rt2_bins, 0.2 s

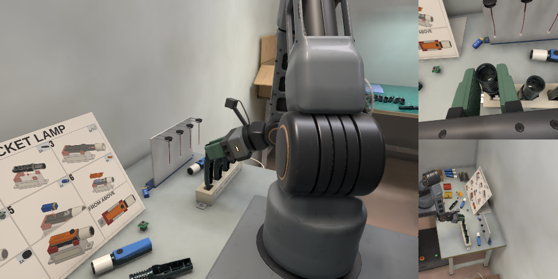R 340 -239 166, 89 9 -44, 10 -99 0, 24. Base. Camera 47 375 490, 41 -82 -40, -90 -44 0

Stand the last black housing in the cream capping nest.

0 128 128 123 128 128 128 200 128 128 128
